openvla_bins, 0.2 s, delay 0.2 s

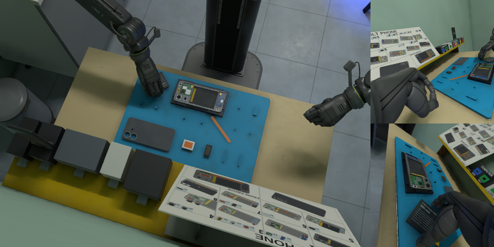R -103 -140 1149, 3 32 95, 44 85 -30, 73, tips 12 -3 105, 17 82 105, 3 84 105, -10 84 102, -23 82 89. L 350 -29 975, -46 15 88, 67 -59 45, 0, tips 14 -34 90, 16 -43 92, 6 -37 57, -8 -35 51, -18 -34 46. Base. Camera 1068, -3 -32 -95

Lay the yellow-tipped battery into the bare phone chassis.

128 128 128 128 128 128 228 128 128 128 128 128 128 128 128 128 128 128 128 128 128 128 128 128 128 128 128 128 0 128 128 128 128 128 128 128 128 128 128 128 128 128 128 128 128 128 128
